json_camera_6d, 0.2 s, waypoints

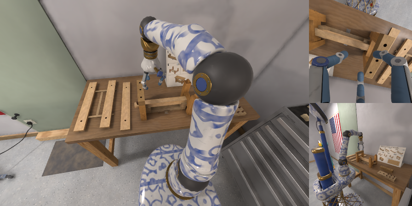R -16 -108 601, 0 63 78, -100 -6 5, 69, tips 0 -43 146, 37 21 146, -37 22 146. Base. Camera 643, 0 -63 -77
{"arm": {"position": [-0.016, -0.108, 0.601], "rotation": [-0.080, 0.775, -0.627, -0.997, -0.061, 0.051], "gripper": 0.069, "thumb": [0.000, -0.043, 0.146], "index": [0.037, 0.021, 0.146], "middle": [-0.037, 0.022, 0.146]}, "base": [0.000, 0.000, 0.000]}

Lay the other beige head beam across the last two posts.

{"arm": {"position": [0.098, -0.127, 0.612], "rotation": [-0.410, 0.708, -0.575, -0.912, -0.313, 0.265], "gripper": 0.069, "thumb": [0.000, -0.043, 0.146], "index": [0.037, 0.022, 0.146], "middle": [-0.037, 0.021, 0.146]}, "base": [0.000, 0.000, 0.000]}
